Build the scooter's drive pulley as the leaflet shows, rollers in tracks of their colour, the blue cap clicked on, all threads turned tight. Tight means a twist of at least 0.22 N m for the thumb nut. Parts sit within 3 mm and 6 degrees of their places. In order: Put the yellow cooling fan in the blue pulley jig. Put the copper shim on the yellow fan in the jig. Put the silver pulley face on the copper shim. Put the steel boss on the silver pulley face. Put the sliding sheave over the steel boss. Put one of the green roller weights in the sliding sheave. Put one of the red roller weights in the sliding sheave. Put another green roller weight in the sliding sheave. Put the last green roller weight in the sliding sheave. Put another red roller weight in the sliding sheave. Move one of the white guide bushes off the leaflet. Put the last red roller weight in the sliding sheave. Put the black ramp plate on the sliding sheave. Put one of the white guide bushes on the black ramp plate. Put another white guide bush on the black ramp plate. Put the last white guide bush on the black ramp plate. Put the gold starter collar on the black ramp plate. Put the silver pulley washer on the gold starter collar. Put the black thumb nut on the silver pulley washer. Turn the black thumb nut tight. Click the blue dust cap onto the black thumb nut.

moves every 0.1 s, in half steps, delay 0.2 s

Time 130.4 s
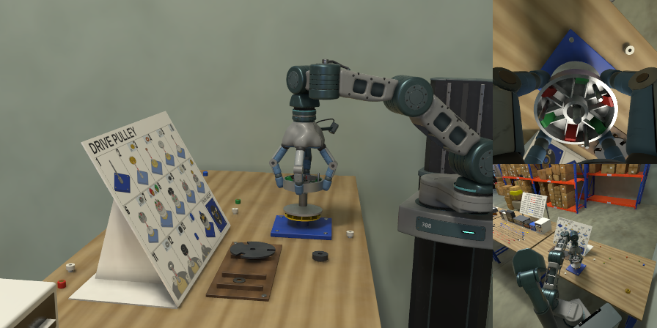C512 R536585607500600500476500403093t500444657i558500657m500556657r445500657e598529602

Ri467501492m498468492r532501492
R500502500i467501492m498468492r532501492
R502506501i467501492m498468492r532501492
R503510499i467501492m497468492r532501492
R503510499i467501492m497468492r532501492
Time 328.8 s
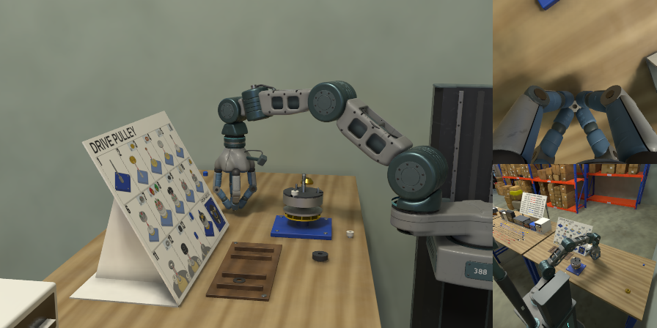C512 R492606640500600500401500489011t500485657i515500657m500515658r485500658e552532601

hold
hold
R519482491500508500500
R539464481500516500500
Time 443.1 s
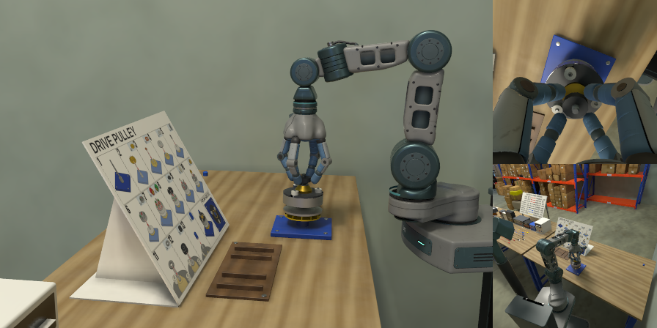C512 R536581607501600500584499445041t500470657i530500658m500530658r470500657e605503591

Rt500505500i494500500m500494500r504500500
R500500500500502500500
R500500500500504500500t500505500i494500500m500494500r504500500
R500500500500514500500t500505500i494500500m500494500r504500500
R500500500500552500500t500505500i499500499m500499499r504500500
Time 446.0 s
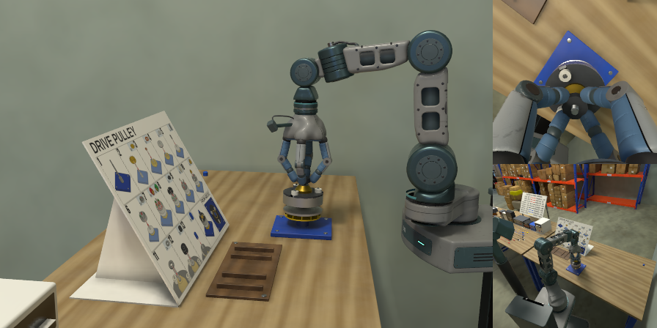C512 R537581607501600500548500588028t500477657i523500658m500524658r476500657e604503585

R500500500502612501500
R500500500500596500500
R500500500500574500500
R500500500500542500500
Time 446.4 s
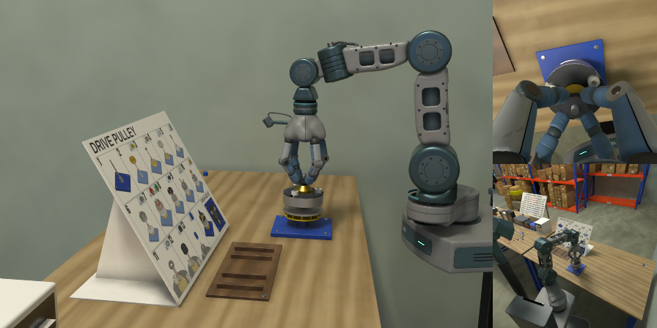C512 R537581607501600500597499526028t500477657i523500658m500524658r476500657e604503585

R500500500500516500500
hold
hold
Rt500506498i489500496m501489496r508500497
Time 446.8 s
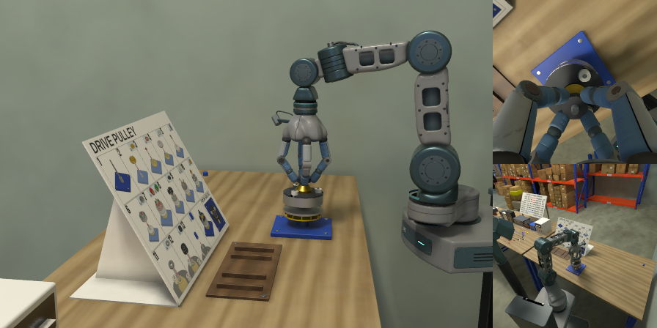C512 R537581607501600500600499500028t500477657i523500658m500524658r476500657e604503585

R500500500500498500500t500502499i496500499m500496499r503500499
R500500500500496500500t500499500i501500500m500501500r499500500
R500500500500486500500t500497500i503500500m500503500r497500500
R500500500498450499500t500495500i505500500m500505500r495500500
R500500500497412501500t500494500i507500499m500507499r494500500
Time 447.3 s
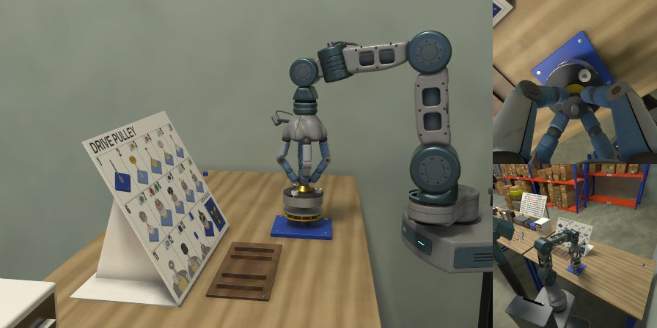C512 R537581607501600500600499502031t500475657i525500659m500525658r475500657e604503585

R500500500497392501500t500496500i505500499m500504499r497500500e499502496
R500500500500390500500i502500499
R500500500500388500500
R499500502500388500500
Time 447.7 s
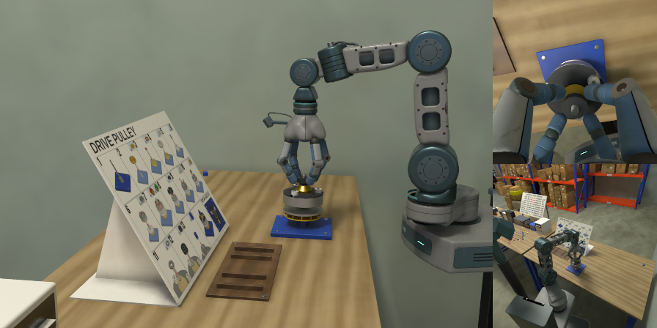C512 R537581607501600499580500560042t500469657i531500658m500531658r470500657e603503585

R499500502500388500500
R500498500500390500500
R500500500498390499500
R500500500498388499500
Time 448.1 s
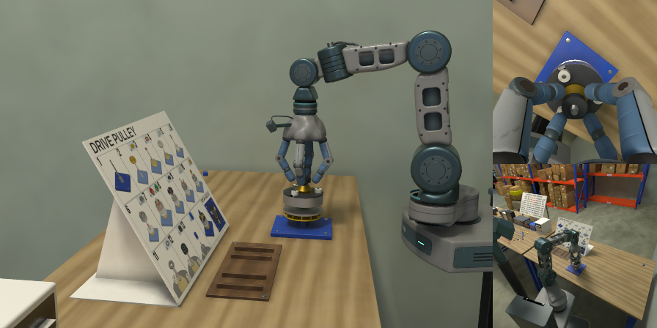C512 R537581607500600500511500599043t500469657i531500657m500531657r470500657e604503585

R500500500498388499500
R500500500498388499500
R499500502498388499500
R500500500500390500500
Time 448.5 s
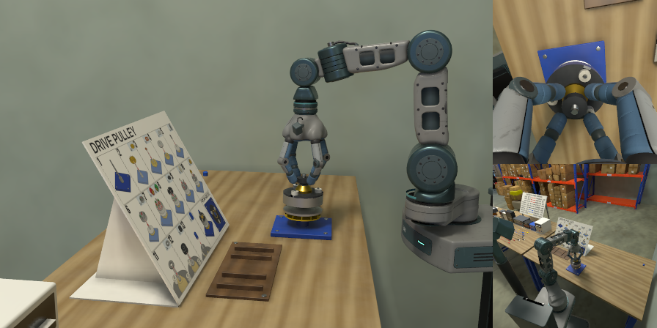C512 R537581607501600500436501577043t500469657i531500657m500531657r470500657e604503586

R500500500500390500500
R500500500500388500500
R500500500498388499500e499500497
R500500500498388499500
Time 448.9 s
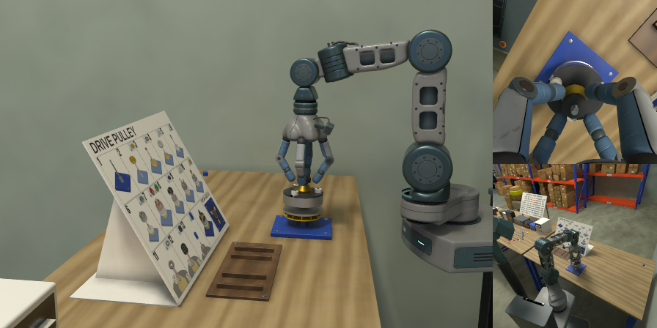C512 R537581607501600500400501507043t500469657i531500657m500531657r470500657e604502587

R500500500500390500500
R499500502500390500500
R500500500500388500500
R501500498498388499500
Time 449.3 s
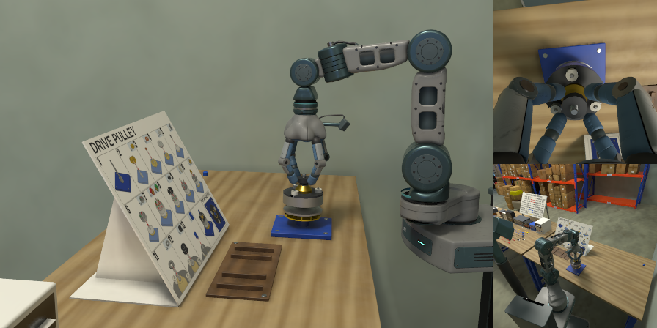C512 R536581607501600500426500432043t500469657i531500657m500531657r470500657e604502587

R500500500498388499500
R499500502500388500500
R500500500499390502500
R500500500497390501500e503502503
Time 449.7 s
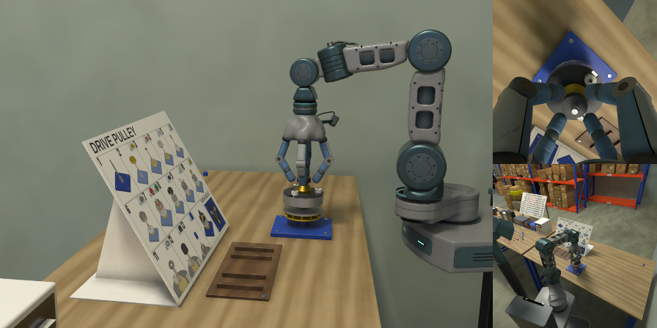C512 R536581607501600500499500400043t500469657i531500657m500531657r470500657e604502589

R500500500498388499500
R500498500500396500500
R500500500500434500500
R501500503500474500500
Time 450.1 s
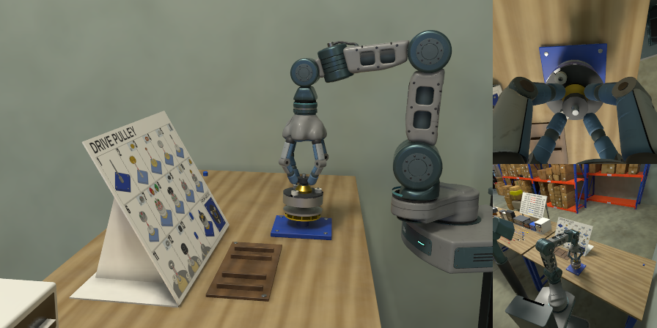C512 R536581607501600500571499430043t500469657i531500657m500531657r470500657e605503591

R500500500
hold
hold
R500500500500502500500t500505500i495500500m500495500r504500500
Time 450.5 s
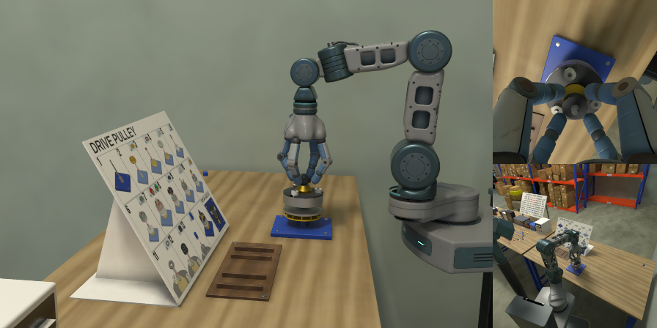C512 R536581607501600500584499446043t500469657i531500657m500531657r470500657e605503591

R500500500500504500500
R500500500500504500500t500505500i495500500m500495500r504500500
R500500500500514500500t500505500i495500500m500495500r505500500
R500500500500550500500t500505500i495500500m500495500
R500500500500590500500t500499500i499500500m500500499r502500500
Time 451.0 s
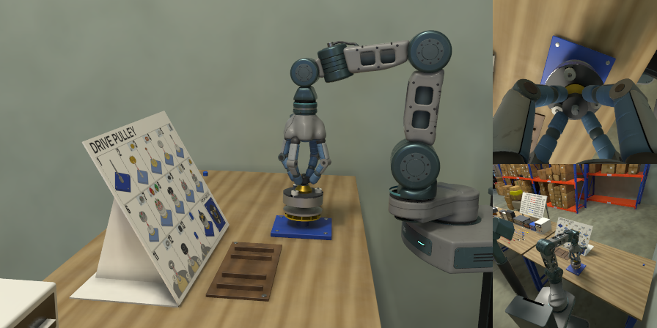C512 R536581607501600500582499443033t500475657i526500657m500526658r474500657e605503591

R500500500502610501500t500502499i496500498m500495498r504500498
R500500500502614501500t500506497i491500496m500490496r509500496
R500500500500616500500t500509496i487500494m500487494r512500494
R500500500500616500500m500488495r511500495
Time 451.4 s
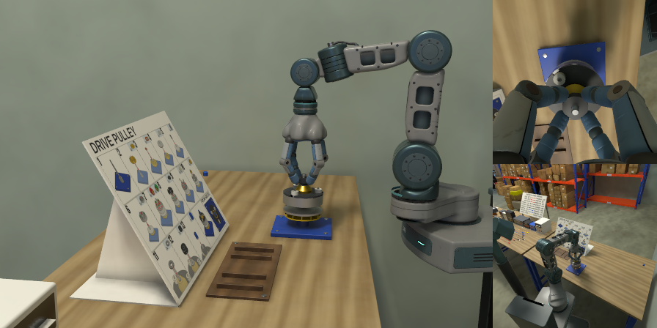C512 R537581607500600500532500405030t500476658i525500658m500525657r476500657e605503589

R500498500501616498500
R500498500501614498500t500507497
R500498500502614501500
R500498500502616501500
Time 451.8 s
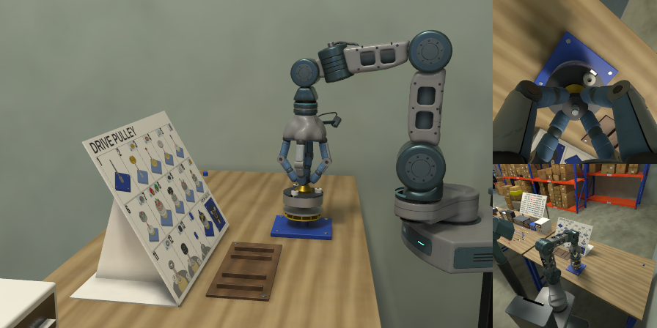C512 R537581607501600500451500413028t500477657i524500657m500524657r476500657e604503588

R500498500500616500500
R498498499500614500500
R498498499500614500500
R500498500500616500500
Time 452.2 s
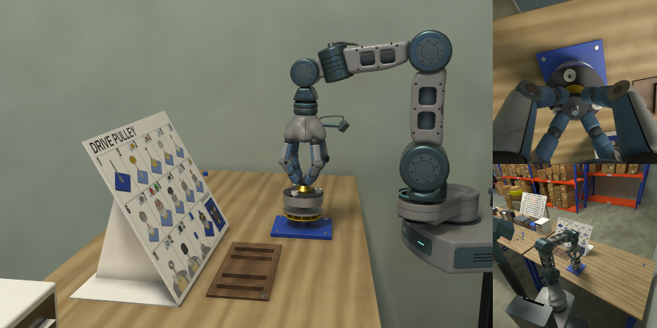C512 R537581607501600500403501478028t500476657i524500657m500524657r476500657e604503587

R500498500500616500500
R500498500502614501500
R498498499503614499500
R498498499500616500500
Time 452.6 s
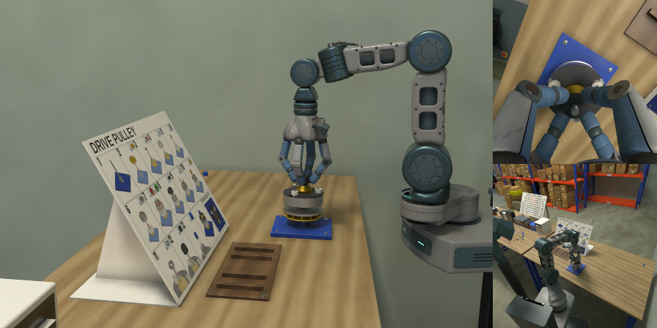C512 R537581607500600500418500557028t500476657i524500657m500524657r476500657e604503586

R500498500500616500500
R500498500500614500500
R500500500500614500500
R500498500502616501500
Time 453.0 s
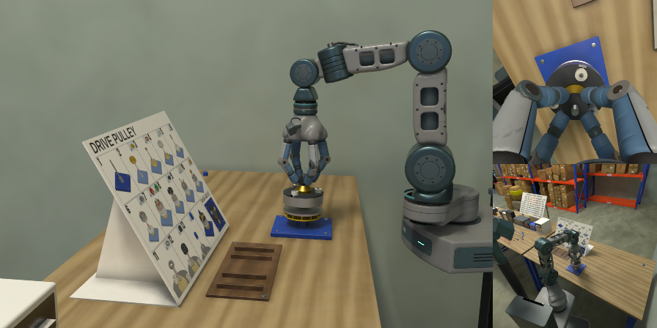C512 R537581607501600500487500599028t500476657i524500657m500524657r476500657e604503586

R500498500502616501500
R500498500500616500500
R500498500500614500500
R500498500500612500500
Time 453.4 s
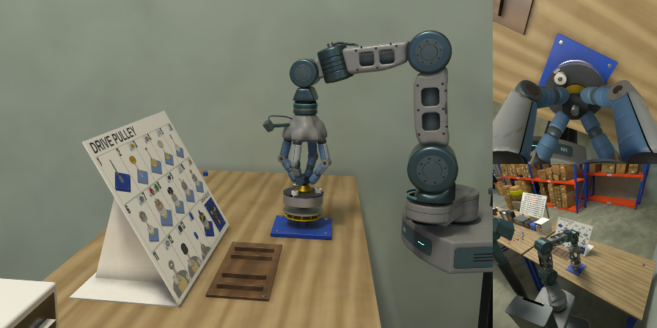C512 R537581607501600500565500576028t500477657i524500657m500524657r476500657e604503585

R500498500502598501500
R500498500502576501500
R500498500500544500500
hold
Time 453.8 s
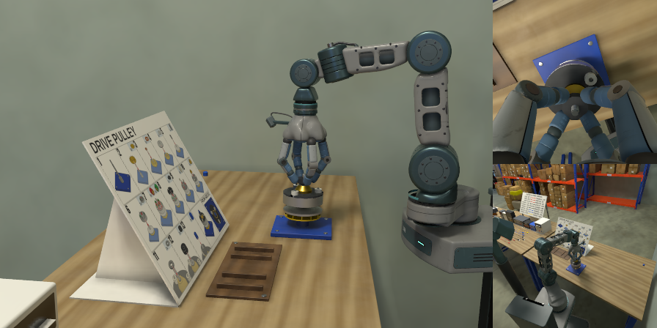C512 R537581607500600500599500512028t500477657i524500657m500524657r476500657e604503585

hold
hold
hold
hold
hold
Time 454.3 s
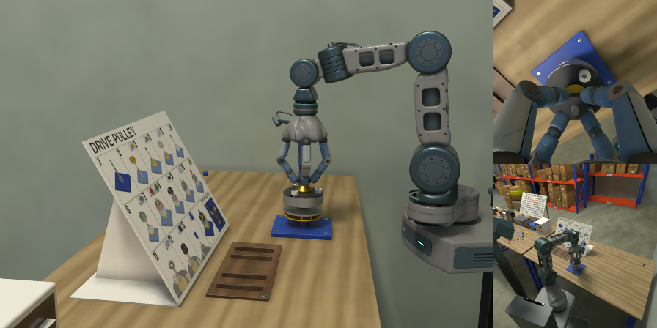C512 R537581607501600500600499499028t500476657i524500657m500524657r476500657e604503585

R500496500
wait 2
Rt500504499i494500498m500494498r506500498
R500496500500498500500t500499500i500500499m500499500r501500500
R500498500500496500500t500498500i502500500m500502500r498500500
R500498500500488500500t500496500i504500500m500504500r496500500
R500498500500452500500t500496500i504500500m500504500r496500500
R500500500500414500500m500503500r497500500
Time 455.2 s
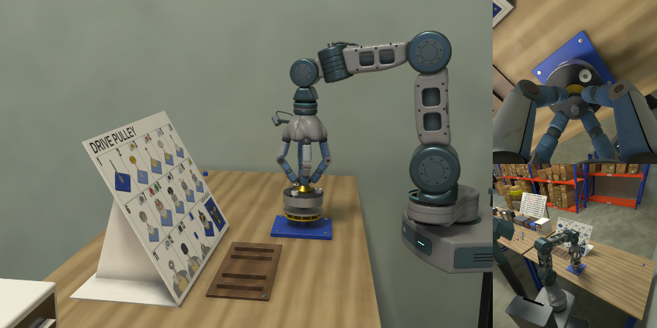C512 R536581607500600500600500503034t500474657i526500657m500527658r474500657e604503585

R500502500500396500500t500498500i502500500r498500500e497502495
R500500500498392499500m500501500r498500500
R503500499498390499500t500499500i501500500
R499500502500390500500t500499500m500501500
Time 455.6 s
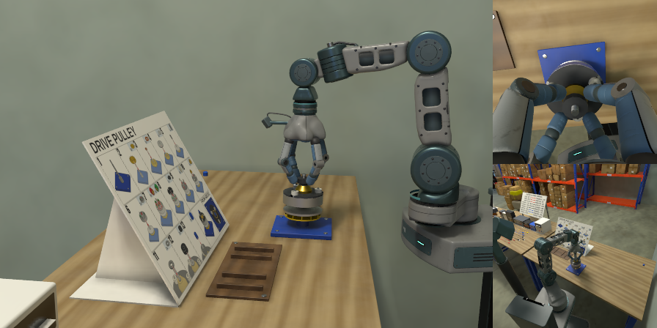C512 R536581607501600500575500566040t500471657i530500657m500529658r471500657e603503585

R499500502500392500500
R502500501500392500500
R500500500498390499500
R500500500498390499500
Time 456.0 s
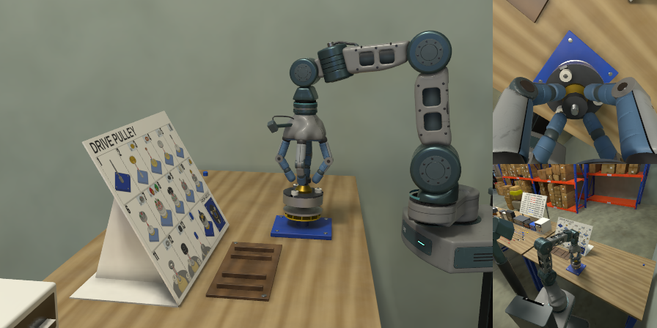C512 R537581607501600500506500600042t500470657i530500657m500530658r470500657e604503585

R500500500498392499500
R500500500500392500500
R499500502500392500500
R500500500498392499500
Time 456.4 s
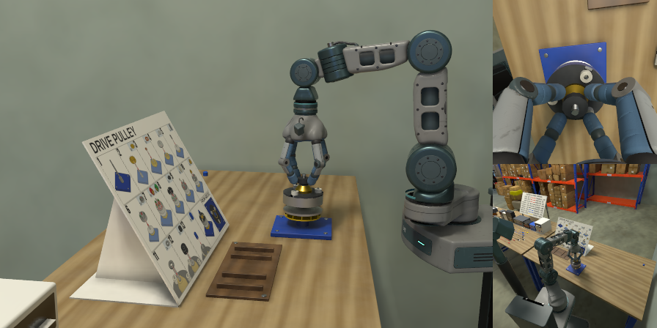C512 R537581607501600500433500574042t500470657i530500657m500530658r470500657e604503586

R500500500498392499500e498500499
R500500500498390499500
R500500500500390500500
R499500502500392500500
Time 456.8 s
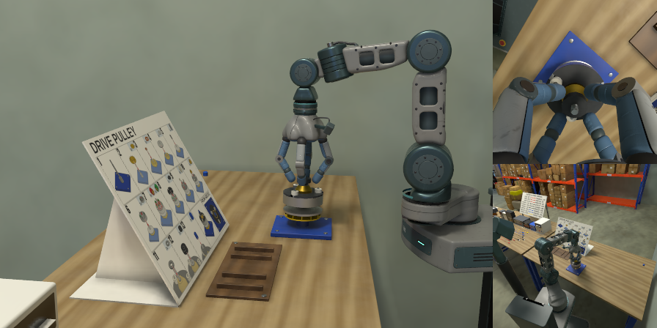C512 R537581607501600500400501505042t500470657i530500657m500530658r470500657e604503586

R500498500500392500500
R501498498500392500500
R500500500498392499500
R499500502498390499500
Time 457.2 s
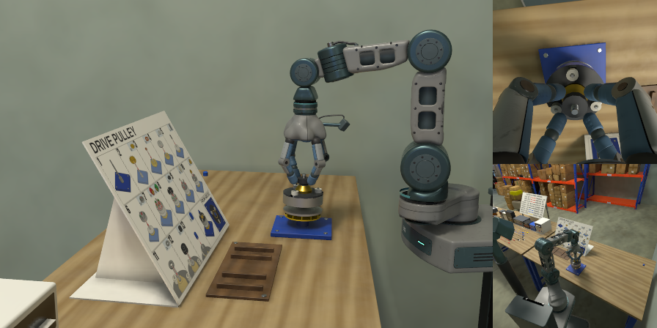C512 R537581607501600500426501432042t500470657i530500657m500530658r470500657e604502587

R499500502500390500500e500500500
R500500500499398502500
R501500498500436500500
R500500500500476500500
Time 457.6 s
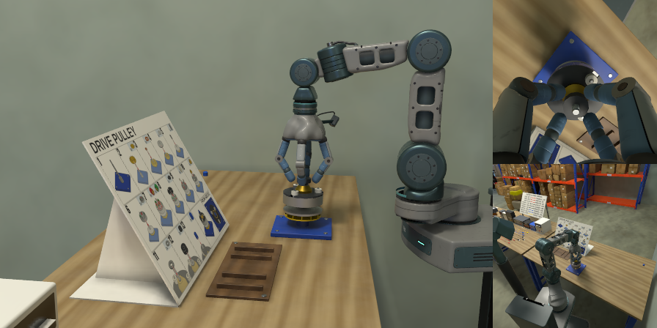C512 R537581607500600500495500400042t500470657i530500657m500530658r470500657e604502588

R500500500
hold
hold
hold
